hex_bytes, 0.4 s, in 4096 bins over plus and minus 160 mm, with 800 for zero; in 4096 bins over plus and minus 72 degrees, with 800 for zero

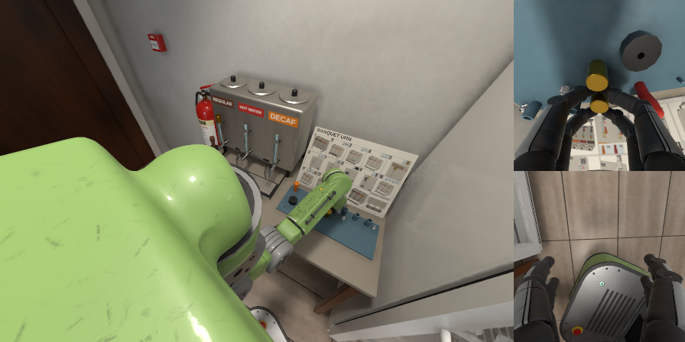R 287 1066 -179, 5 99 -14, -52 -9 -85, 126, tips 18 -74 147, 18 74 147, -18 74 147, -18 -74 147. L 340 697 458, 30 93 23, -63 1 77, 0, tips 19 7 146, 18 -8 146, -18 -7 146, -18 9 145. Base. Head 58 46. Camera 1501, 0 72 70, 100 0 0

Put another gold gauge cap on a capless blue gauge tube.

8008008008008008000008008008008008008008008008008008008007897FE6CC800800800FFF8097EC7ED80082C7E680082D7ED8007DD7ED800800800800800
